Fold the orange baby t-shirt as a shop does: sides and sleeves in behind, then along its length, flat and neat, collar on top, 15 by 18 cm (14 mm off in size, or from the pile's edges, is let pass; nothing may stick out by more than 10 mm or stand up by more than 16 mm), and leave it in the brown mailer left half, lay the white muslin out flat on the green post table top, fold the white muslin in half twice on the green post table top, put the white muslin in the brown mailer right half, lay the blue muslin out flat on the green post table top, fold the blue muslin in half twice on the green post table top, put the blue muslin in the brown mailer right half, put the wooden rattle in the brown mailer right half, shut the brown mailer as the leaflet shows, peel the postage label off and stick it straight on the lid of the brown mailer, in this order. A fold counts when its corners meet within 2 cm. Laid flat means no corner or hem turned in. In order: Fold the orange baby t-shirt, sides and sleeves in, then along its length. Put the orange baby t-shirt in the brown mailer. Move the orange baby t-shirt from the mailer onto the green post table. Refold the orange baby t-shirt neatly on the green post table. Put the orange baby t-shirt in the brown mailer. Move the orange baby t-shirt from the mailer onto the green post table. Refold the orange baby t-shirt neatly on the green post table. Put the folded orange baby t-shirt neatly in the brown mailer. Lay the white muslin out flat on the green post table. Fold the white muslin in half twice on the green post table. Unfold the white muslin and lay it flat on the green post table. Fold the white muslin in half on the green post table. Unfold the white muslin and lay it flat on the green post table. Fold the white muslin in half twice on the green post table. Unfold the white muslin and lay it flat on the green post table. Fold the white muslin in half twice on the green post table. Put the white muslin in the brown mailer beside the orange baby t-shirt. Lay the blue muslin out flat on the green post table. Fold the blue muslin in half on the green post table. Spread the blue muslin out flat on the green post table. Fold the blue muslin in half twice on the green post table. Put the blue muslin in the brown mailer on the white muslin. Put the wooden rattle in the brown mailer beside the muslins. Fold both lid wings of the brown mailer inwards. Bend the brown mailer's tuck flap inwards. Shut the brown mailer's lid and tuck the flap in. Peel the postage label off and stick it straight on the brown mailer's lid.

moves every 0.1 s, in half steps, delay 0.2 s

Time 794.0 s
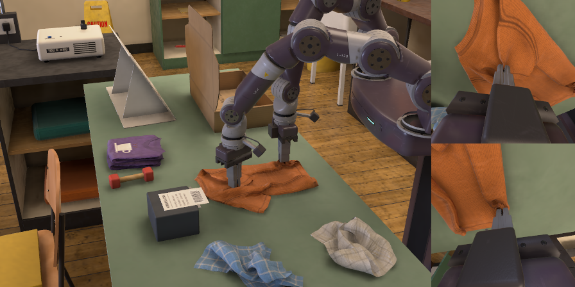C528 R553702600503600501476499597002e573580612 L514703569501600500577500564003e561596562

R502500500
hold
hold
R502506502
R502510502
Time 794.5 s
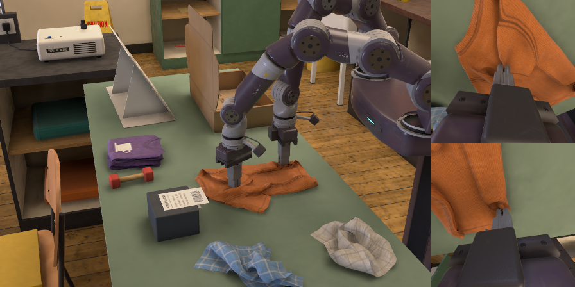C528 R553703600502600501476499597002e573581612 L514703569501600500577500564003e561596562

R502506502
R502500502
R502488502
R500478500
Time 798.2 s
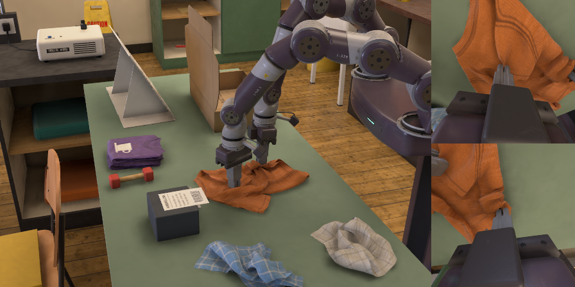C528 R536701597495600499477500597002e569583614 L514705569501600500577500564003e560597562

R513492502500500498500
R519494503501500496500
R523496504
R527498503500500498500
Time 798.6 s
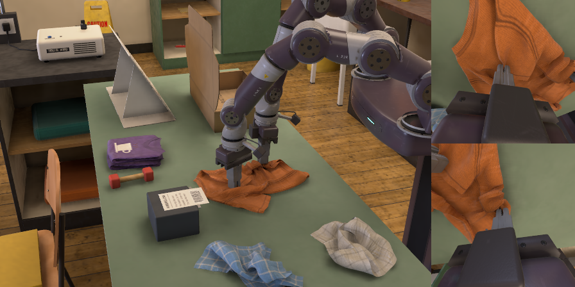C528 R538701598496600499477500597002e570582614 L514705569501600500577500564003e560597562

R531498504
R533498502502500498500
R535498500
R535498502
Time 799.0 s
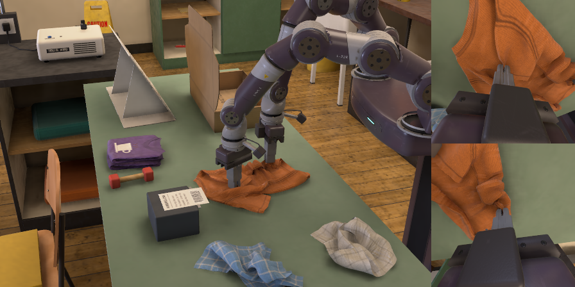C528 R544700598498600500477500597002e572580613 L514705569501600500577500564003e560597562

R533498502500500498500
R535500502
R535500500501500496500
R533500500
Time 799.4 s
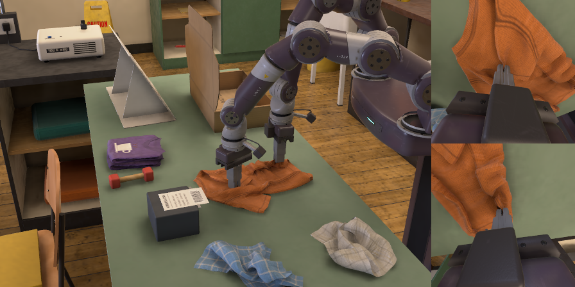C528 R551700598499600500476500597002e575578612 L514705569501600500577500564003e560597562

R533502502
R533502502
R531504502
R529504503500500498500
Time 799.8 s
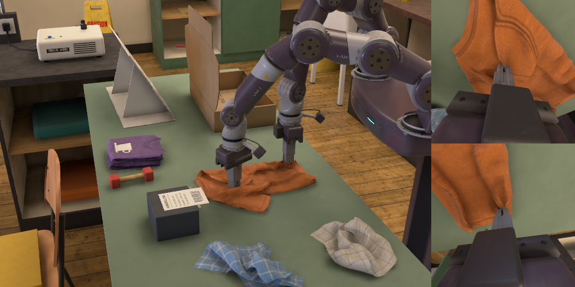C528 R558701598501600501476499597002e577578611 L514705569501600500577500564003e560597562

R527504501
R523502502
R516500501
R510500500
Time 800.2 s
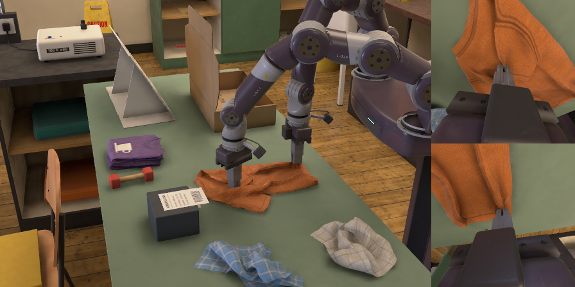C528 R564702599502600501477500597002e579578609 L514705569501600500577500564003e560597562

hold
hold
hold
R500504502
R499510504
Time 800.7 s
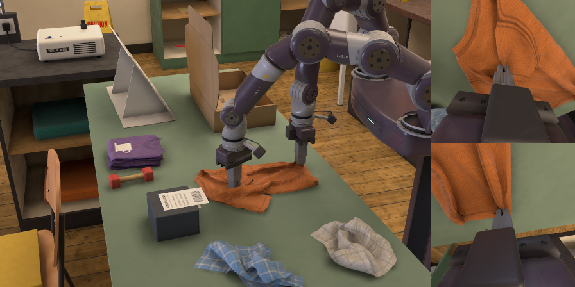C528 R566702599502600501477500597002e579578609 L514705569501600500577500564003e560597562

R499510506
R501508504500500500512
hold
R502502500500500500513
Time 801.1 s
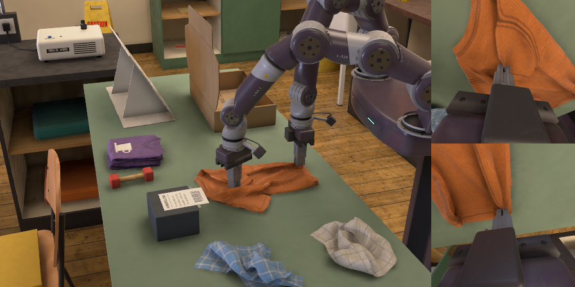C528 R565704600502600501476500597002e578579609 L514705569501600500577500564003e560597562

R502500498
R502498498500500500506
R503498495
R503496495
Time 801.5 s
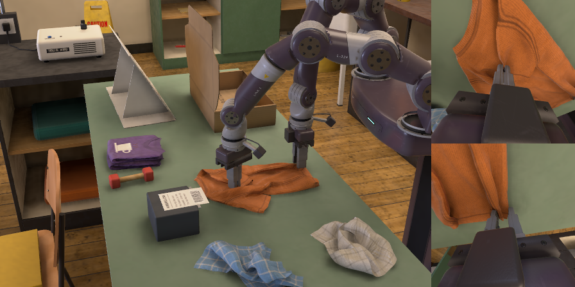C528 R565705599502600501477500597030e578580609 L514705569501600500577500564003e560597562

R502486498
R500474500
R493456505
R481444510500500500480
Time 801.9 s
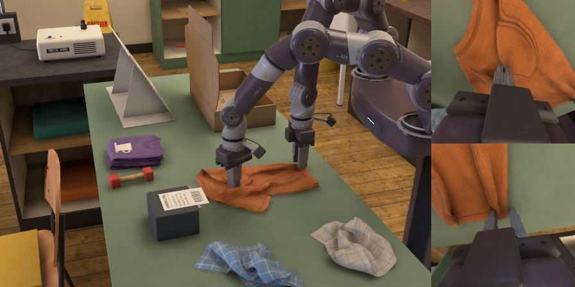C528 R565703599502600501476500597030e579577609 L514705569501600500577500564003e560597562

R465450511
R455462511502500500470
R457478510
R467488506
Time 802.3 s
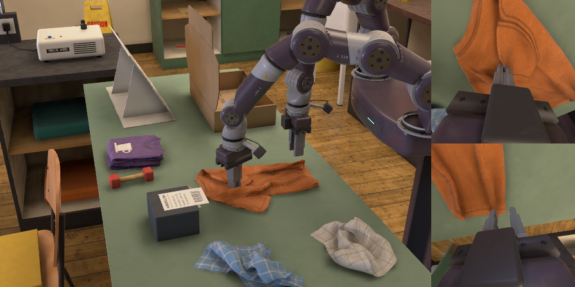C528 R560692601502600500477500597030e581570615 L514705569501600500577500564003e560597562

R484494503
hold
hold
hold
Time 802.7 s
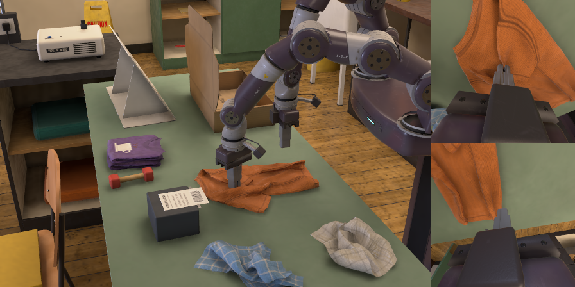C528 R553690602502600501476499597000e579570617 L514705569501600500577500564003e560597562

hold
R521516490500504500510
R539532478500508500514
R544536475500508500500
R543536478500508500500
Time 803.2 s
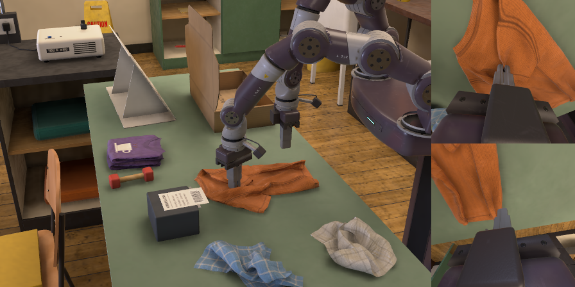C528 R556693600502600501479499598014e579572614 L514705569501600500577500564003e560597562

R528536487
R509536496
R502530500
R502520500
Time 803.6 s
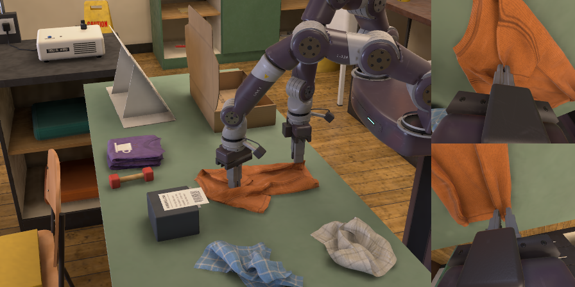C528 R563701596502600502483499599014e579578608 L514705569501600500577500564003e560597562

R502508500
R502498502
R500480502
R498466500
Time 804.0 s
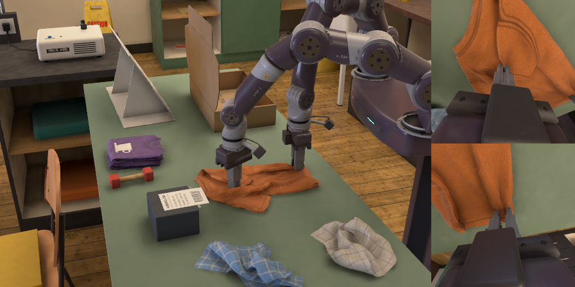C528 R563705596502600501483499599014e578580607 L514705569501600500577500564003e560597562

R483472497
R469486496
R460492495
R463496497
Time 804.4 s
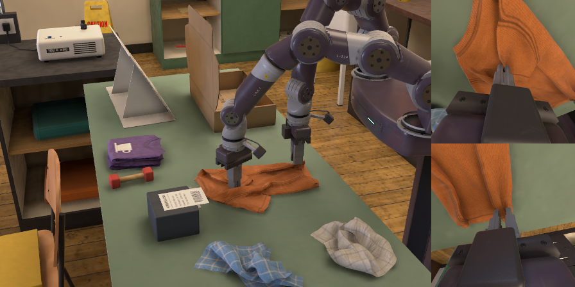C528 R561699596502600501483499599014e578577609 L514705569501600500577500564003e560597562

R479512498
R496528501
R502528502
R502520500
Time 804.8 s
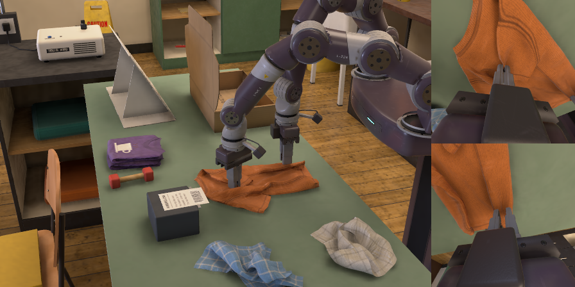C528 R554701595503600501483499599014e575580609 L514705569501600500577500564003e560597562

R502510500
R502500502
R502480502
R498464500
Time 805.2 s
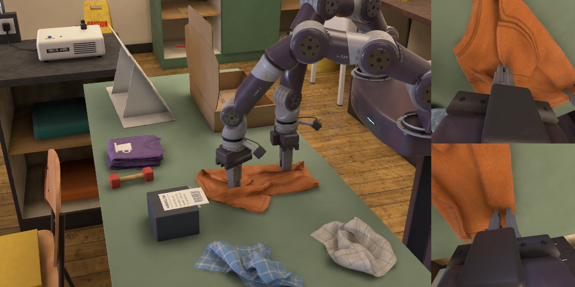C528 R554705595502600501483499599014e574582609 L514705569501600500577500564003e560597562

R483470497
R469486496498500502500
R460494495
R463496497500500502500
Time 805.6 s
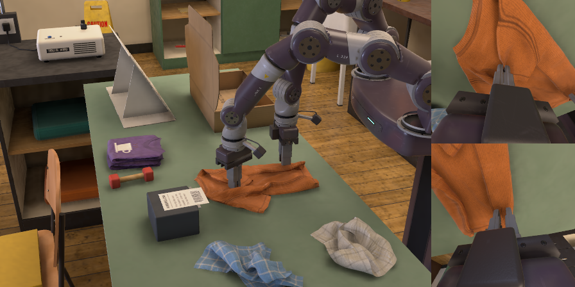C528 R551699595502600501483499599014e575579611 L514705569501600500577500564003e560597562

R479512498
R496528499
R500528500
R502520502
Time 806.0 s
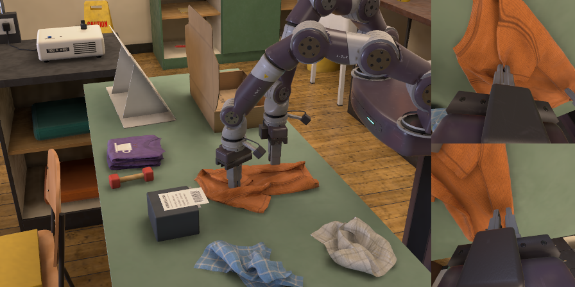C528 R545701594501600501483499599014e571583610 L514705569501600500577500564003e560597562

R502510502
R502498500
R502478500
R500464500
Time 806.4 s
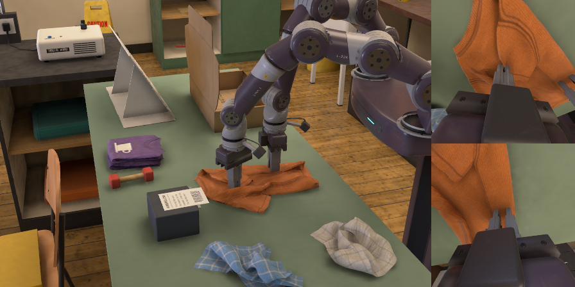C528 R545705594501600501483499599014e571585610 L514705569501600500577500564003e560597562

R486470501499500504500
R469486500497500507500
R461492497497500507500
R465496498499500506500
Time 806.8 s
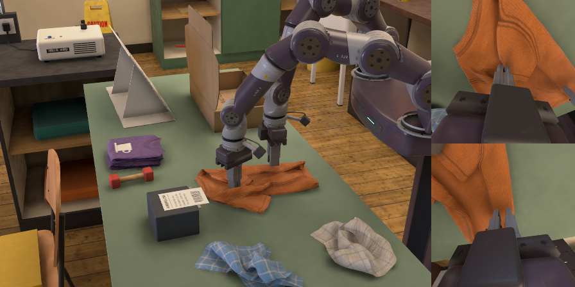C528 R543699594499600500483500599014e572581612 L514705569501600500577500564003e560597562

R480512500
R496528501
R500528500
R502520500
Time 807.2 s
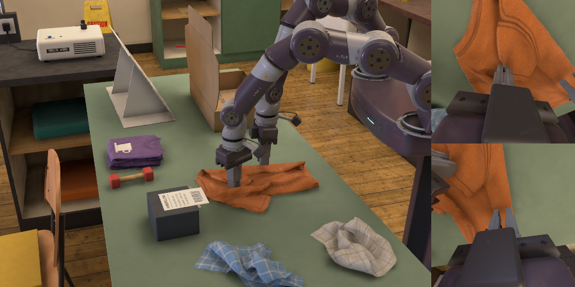C528 R536701594496600499483500599014e569584612 L514705569501600500577500564003e560597562

R502510500
R502498502
R502478502
R502464500
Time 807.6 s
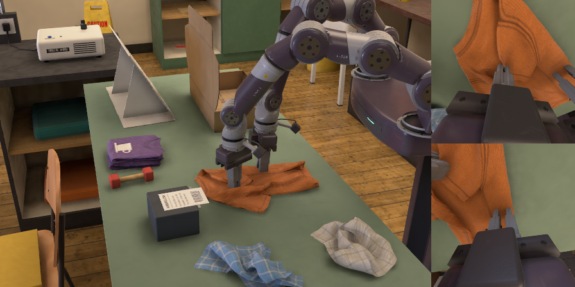C528 R536705594495600499483500599014e568586611 L514705569501600500577500564003e560597562

R502474500
hold
R500498500
hold
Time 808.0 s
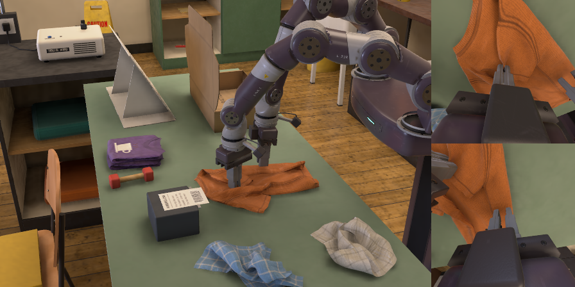C528 R537700594495600499483500599014e570583612 L514705569501600500577500564003e560597562

hold
hold
R502498502 L502496502
R502496502 L502492502500500500511
L498492498
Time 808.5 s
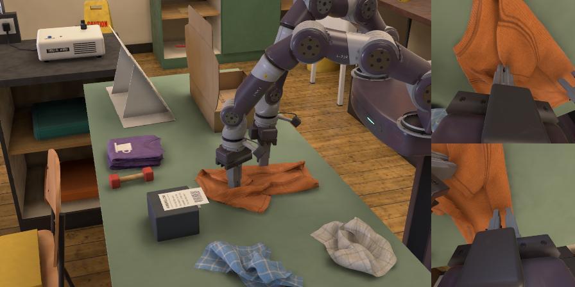C528 R536700594495600499483500599014e570583612 L514705569501600500577500564003e560596562

L493494493500500500513
L492498491
L492498491
L488496488
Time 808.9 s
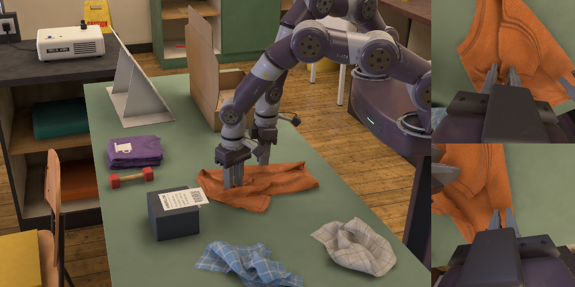C528 R536700594495600499483500599014e570582612 L513704568501600500577499564026e560597562

L485496487
L485498487
L483496487500500502503
L483492487
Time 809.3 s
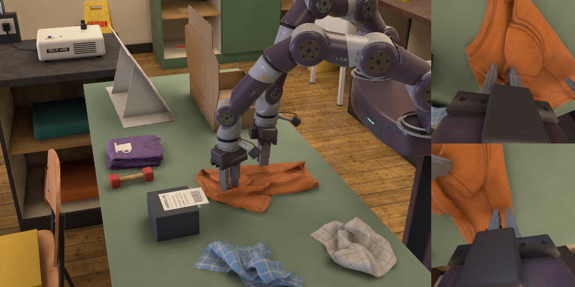C528 R536700594495600499483500599014e570582612 L510703566501600500576499564026e559599560

L485484487500500500508
L490464488
R500498502 L494450491
R500496502 L501462494500494500500
